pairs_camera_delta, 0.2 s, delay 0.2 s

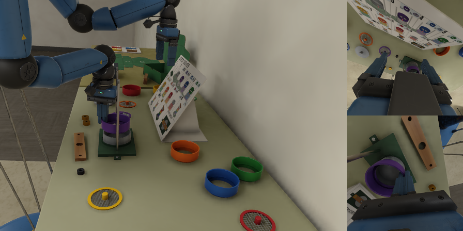R -249 14 1010, -10 92 38, -99 -12 1, 4. L -33 -217 1112, -9 92 38, 45 38 -81, 94. Base. Camera 513, 9 -92 -38

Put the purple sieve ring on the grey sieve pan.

R: position x=+3 y=+2 z=+2 rotation rx=+0.1 ry=+0.1 rz=-0.3 grip=-4 | L: position x=+0 y=+0 z=-1 | base forward=+0 left=+0 turn_left=+0.0
